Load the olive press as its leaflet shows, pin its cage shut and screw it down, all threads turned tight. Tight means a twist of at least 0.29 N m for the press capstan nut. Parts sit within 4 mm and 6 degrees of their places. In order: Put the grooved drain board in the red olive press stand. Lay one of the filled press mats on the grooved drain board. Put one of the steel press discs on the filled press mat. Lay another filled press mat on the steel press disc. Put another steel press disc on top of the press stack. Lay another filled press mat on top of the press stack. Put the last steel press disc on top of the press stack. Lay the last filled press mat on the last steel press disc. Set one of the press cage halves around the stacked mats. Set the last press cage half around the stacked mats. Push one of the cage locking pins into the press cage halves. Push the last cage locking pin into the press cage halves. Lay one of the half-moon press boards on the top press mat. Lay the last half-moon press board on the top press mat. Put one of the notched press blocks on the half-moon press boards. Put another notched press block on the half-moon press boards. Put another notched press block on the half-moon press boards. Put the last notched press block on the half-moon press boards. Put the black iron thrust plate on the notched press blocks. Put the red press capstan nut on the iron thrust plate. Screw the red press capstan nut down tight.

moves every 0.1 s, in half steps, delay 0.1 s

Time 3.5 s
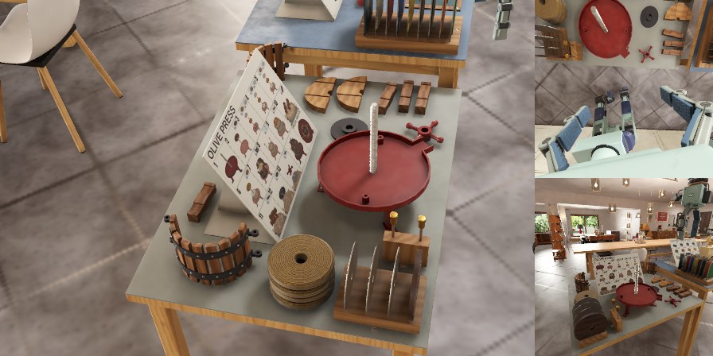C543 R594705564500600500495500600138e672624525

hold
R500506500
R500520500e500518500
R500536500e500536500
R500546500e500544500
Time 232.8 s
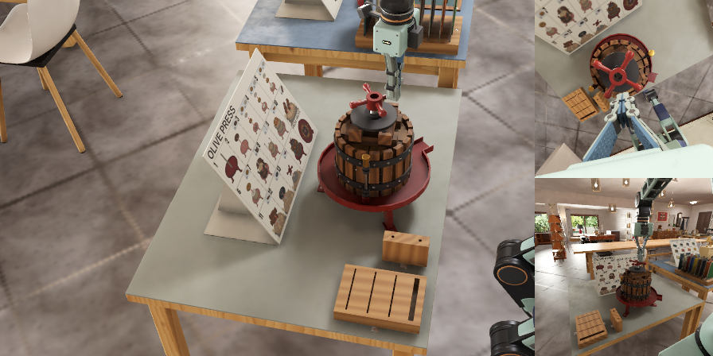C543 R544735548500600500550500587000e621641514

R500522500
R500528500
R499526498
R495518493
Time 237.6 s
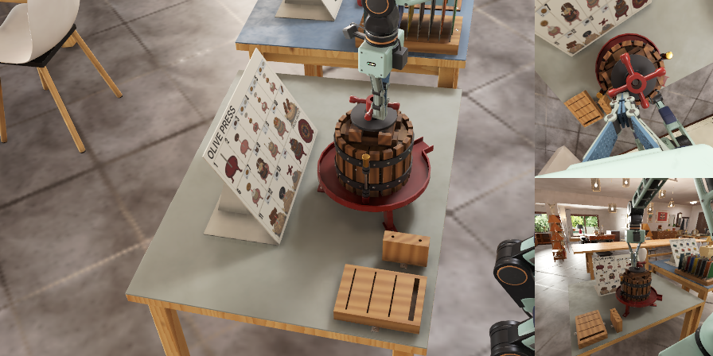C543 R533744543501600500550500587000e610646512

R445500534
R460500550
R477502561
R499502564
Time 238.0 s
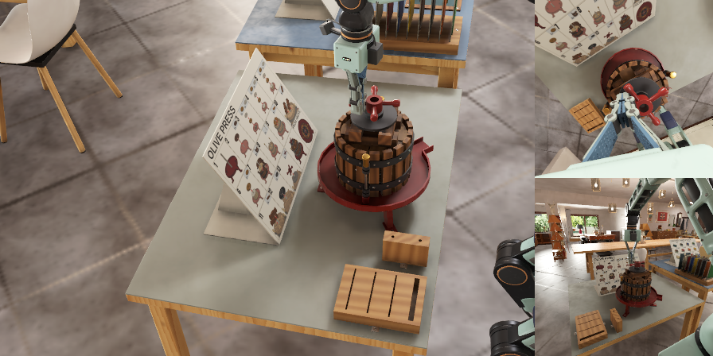C543 R524744553501600499550500587000e600652516

R519502562
R538500551
R553500536
R563500517
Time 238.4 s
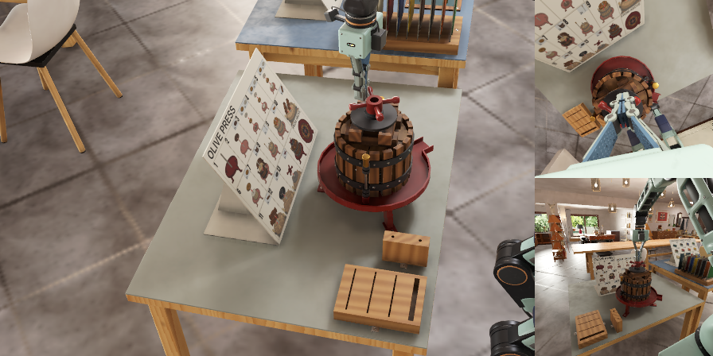C543 R531744563500600499550501586000e603650520

R565500498
R558500474
R548502457
R530502445
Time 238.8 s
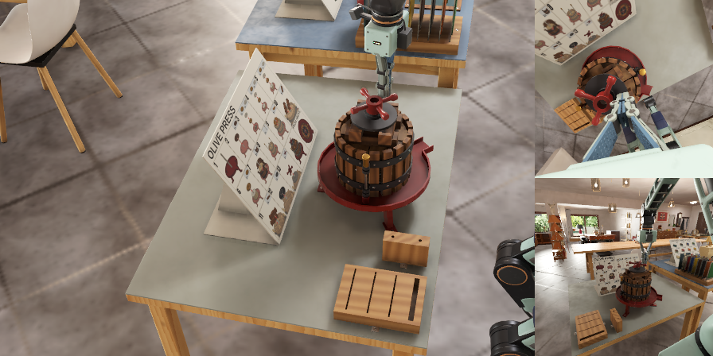C543 R543744560499600500550500587000e615644518

R511500436
R490500436
R470500443
R452502456
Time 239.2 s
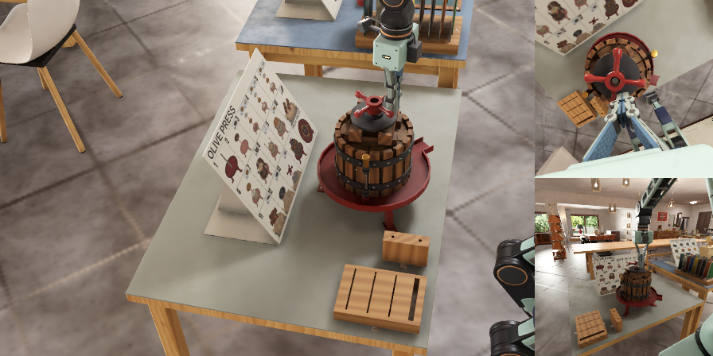C543 R542744547500600500550500587000e618642514

R442502473
R438502495
R438502512
R448500537
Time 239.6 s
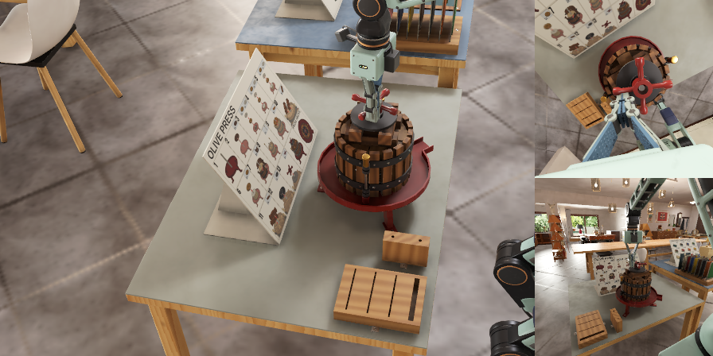C543 R530745544501600500550500587000e607648514

R460500550
R481502560
R497502566
R521500561
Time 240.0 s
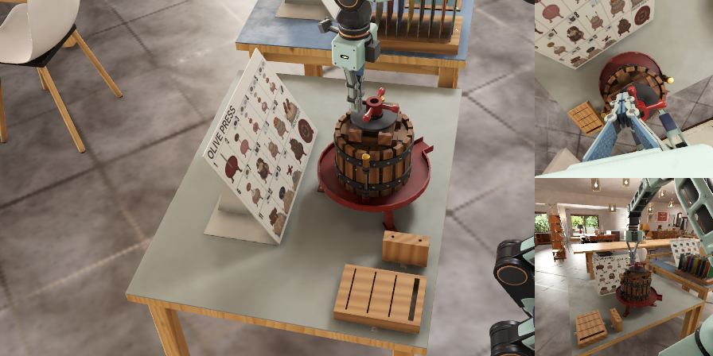C543 R524745556501600499550500587000e600652519

R540500550e516490508
R556500534
R560502516
R554500504
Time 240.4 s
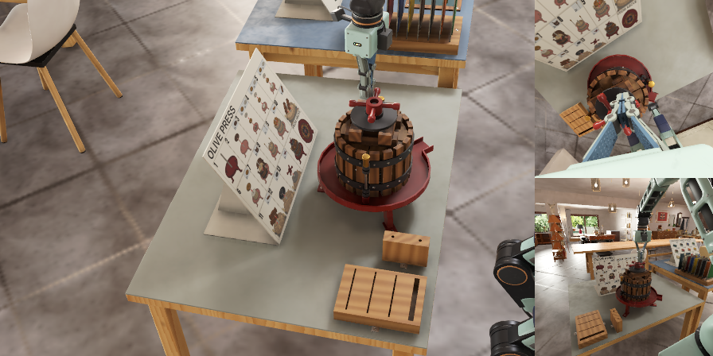C543 R535745564500600499550501587000e606648520

R541500493
R523500491
hold
hold
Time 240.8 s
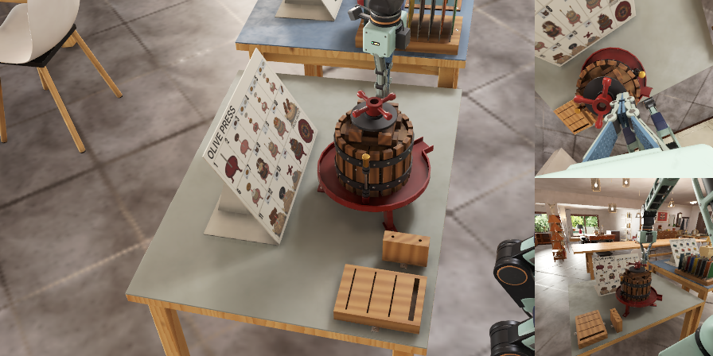C543 R540745563500600500550500587000e611646519

hold
R502500496
R505500494
R510500493
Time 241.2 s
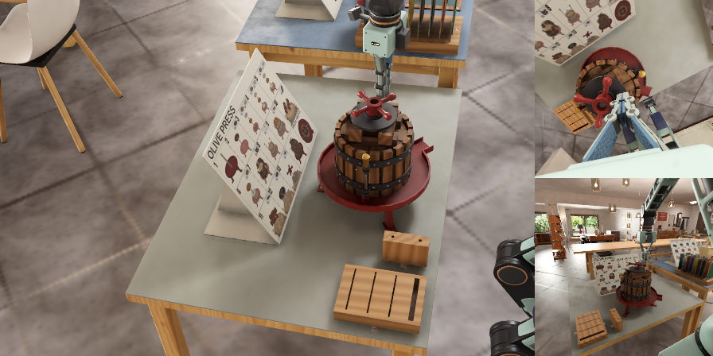C543 R541745563500600500550500587000e611645519

R510500493
R509500491
R509500491
R509500491
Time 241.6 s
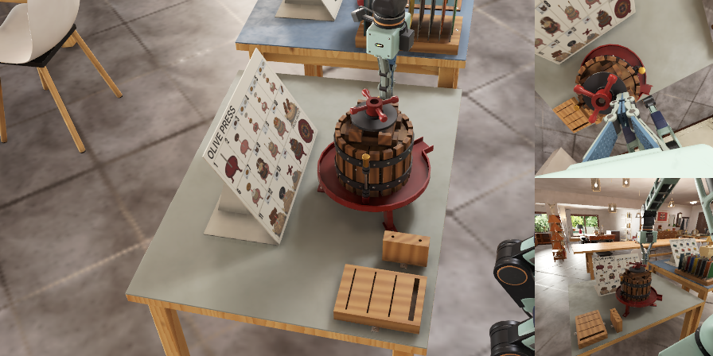C543 R543745561500600500550500587000e613644518

R508500490
R506500488
R508500490
R509500489
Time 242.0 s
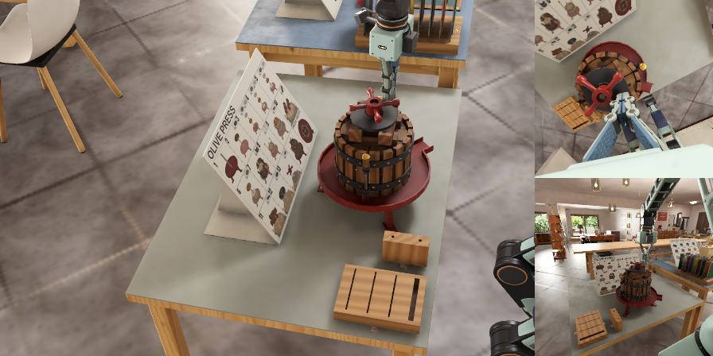C543 R544745559500600500550500586000e615644517

R509500489
R508500487
R508500487
R508500487
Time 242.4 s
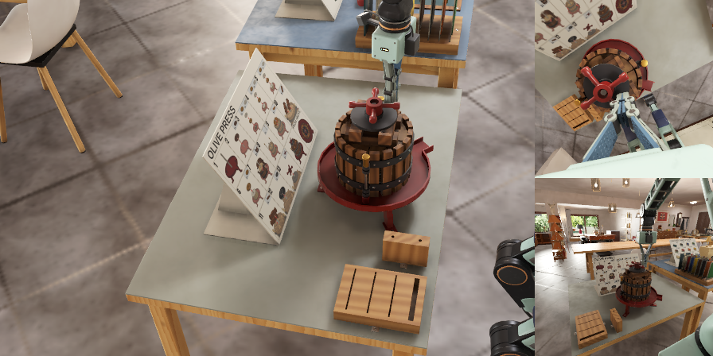C543 R545745557500600500550500586000e617643517

R507500485
R503500483
R500500483
R501500484
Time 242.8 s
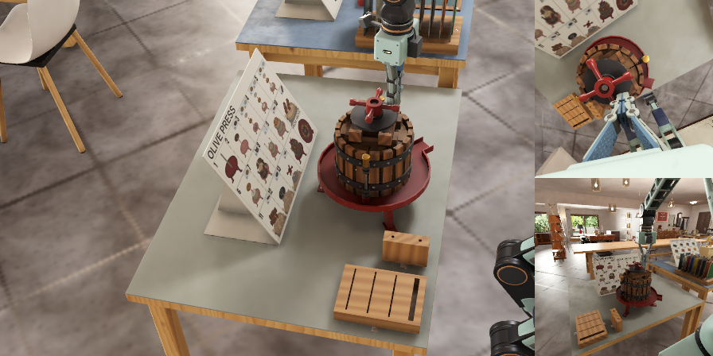C543 R546745555500600500550500586000e618642516

R500500486
R498500484
R497502482
R496500481
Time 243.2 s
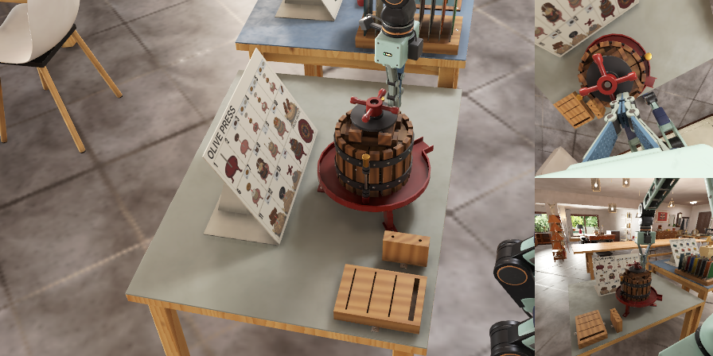C543 R546745553500600500550500586000e618642516

R496500481
R496500481
R495500482
R493500480
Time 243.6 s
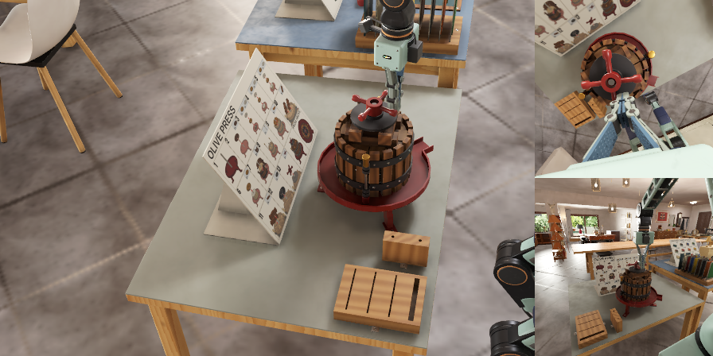C543 R545745551500600501550499586000e618642515

R492500479
R490500475
R489500474
R486500473
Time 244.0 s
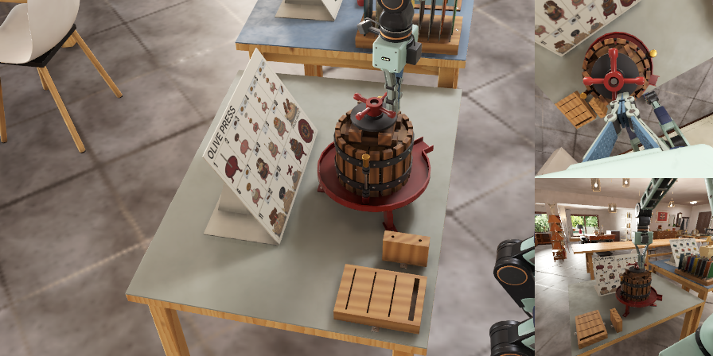C543 R545745550501600501551499586000e618642515

R499500498500500500500
hold
hold
hold
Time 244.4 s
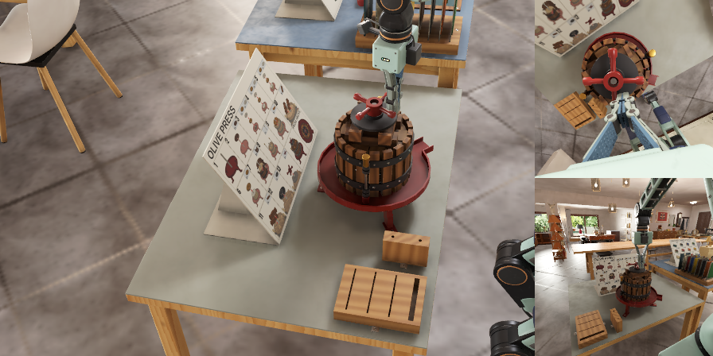C543 R545745550501600502551498586000e618642515

hold
hold
R501492504
R504480509
R504454509
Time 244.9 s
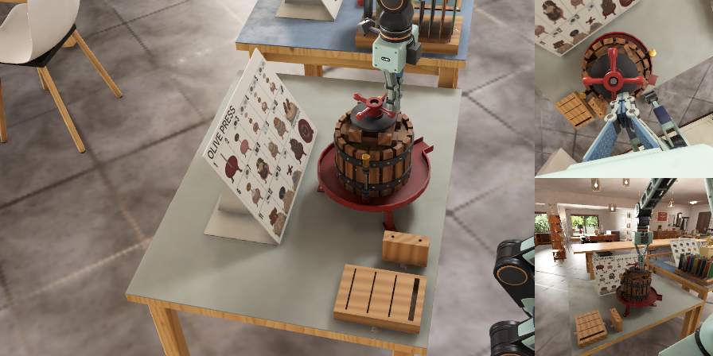C543 R545744551501600501551498586000e619642515

R502428506498500501540
R501408502500500500540
R501404502500500500540
R500420500500500500540
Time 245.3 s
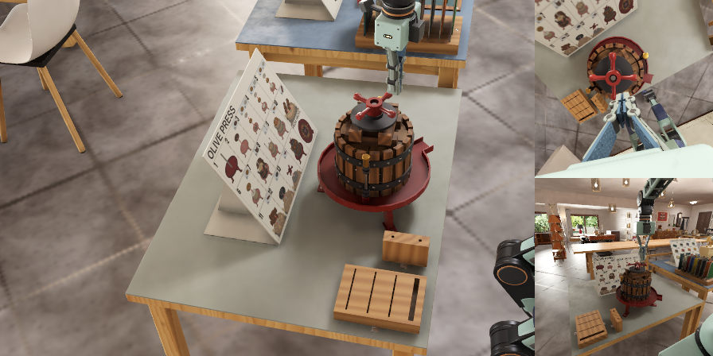C543 R545728552500600501551499586010e625640515

R500444500500500500540
R500474500499500498540
R498492501499500498540
R498500501500500500540
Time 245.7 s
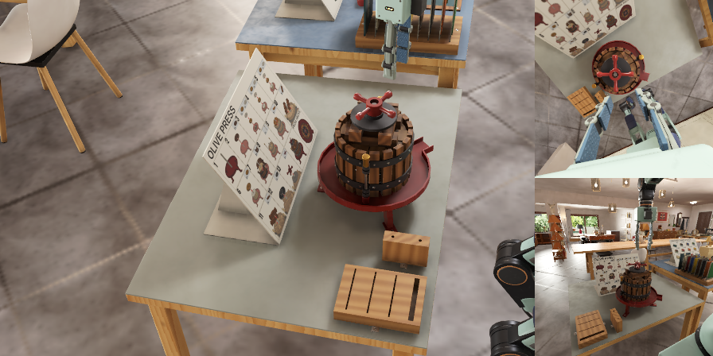C543 R545718552500600501551499586066e625640516

R500500500500500500540
R502500499500500500540
R500502500500500500536
hold
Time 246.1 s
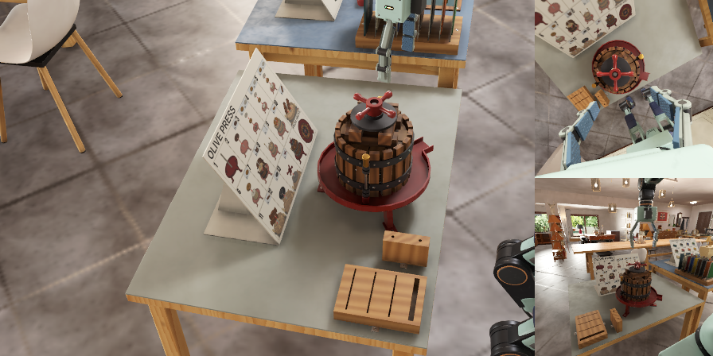C543 R545718552500600501551499586123e625640516

hold
hold
hold
hold
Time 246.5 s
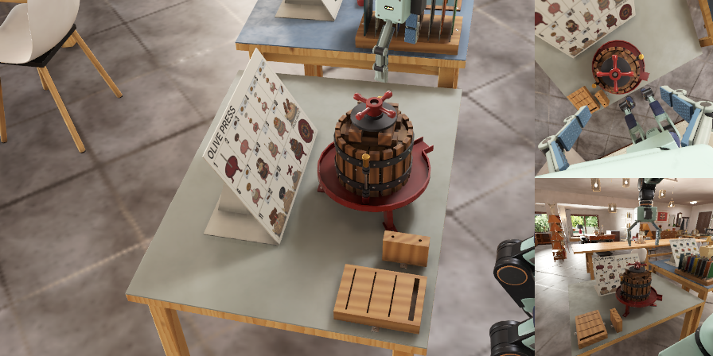C543 R545718552500600501551499586138e625640516

hold
hold
hold
hold
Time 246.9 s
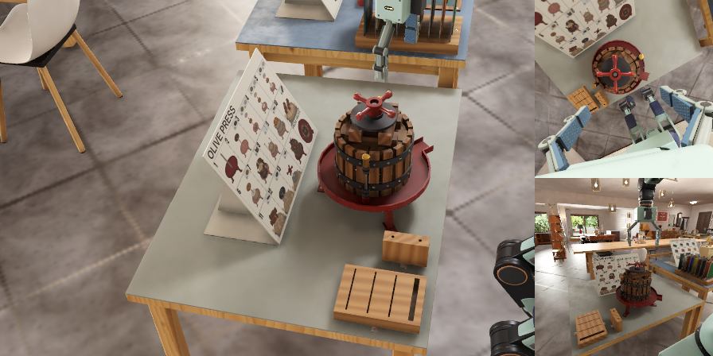C543 R545718552500600501551499586138e625640516

hold
hold
hold
hold
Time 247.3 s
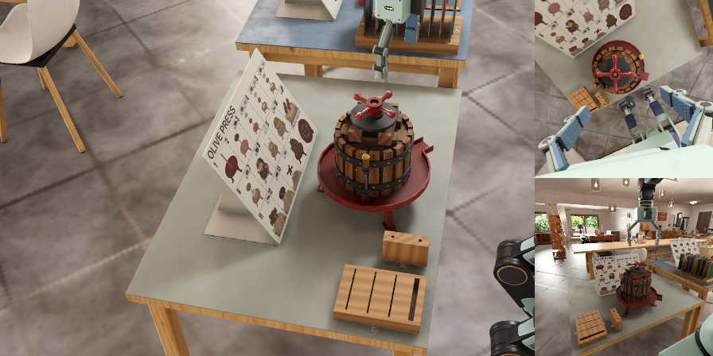C543 R545718552500600501551499586138e625640516

done
